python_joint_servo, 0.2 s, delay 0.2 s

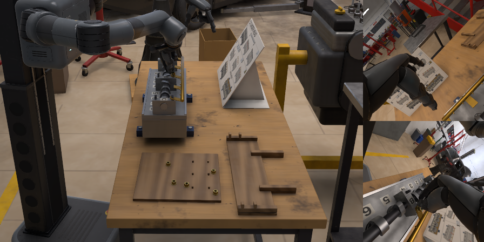R joints 84 50 -76 110 123 -51 -64, 457 72 196, 13 19 -97, -57 82 8, 0, tips 22 41 123, 24 57 124, 6 57 124, -13 41 67. L joints 80 97 -70 134 74 -65 63, 537 239 317, 1 0 -100, -100 0 -1, 70, tips 17 13 122, 29 -105 124, 6 -43 74, -13 -40 66. Torso joints 676. Base. Camera 929 -1640 865, -22 87 -45, 97 24 0
right.servo_j([1.470, 0.868, -1.328, 1.911, 2.139, -0.892, -1.119])
right.gripper.move(0.000)
right.move_thumb(0.022, 0.041, 0.123)
right.move_index(0.024, 0.057, 0.124)
right.move_middle(0.006, 0.057, 0.124)
right.move_ring(-0.013, 0.041, 0.067)
left.servo_j([1.403, 1.700, -1.215, 2.333, 1.285, -1.133, 1.095])
left.gripper.move(0.070)
left.move_thumb(0.017, 0.013, 0.122)
left.move_index(0.029, -0.105, 0.124)
left.move_middle(0.006, -0.043, 0.074)
left.move_ring(-0.013, -0.040, 0.066)
torso.move(0.676)
base.move(0.000, 0.000, 0.000)

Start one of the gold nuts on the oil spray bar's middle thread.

right.servo_j([1.463, 0.853, -1.333, 1.875, 2.129, -0.892, -1.127])
right.gripper.move(0.017)
right.move_thumb(0.003, 0.023, 0.124)
right.move_ring(-0.014, 0.041, 0.067)
left.move_middle(0.006, -0.044, 0.074)
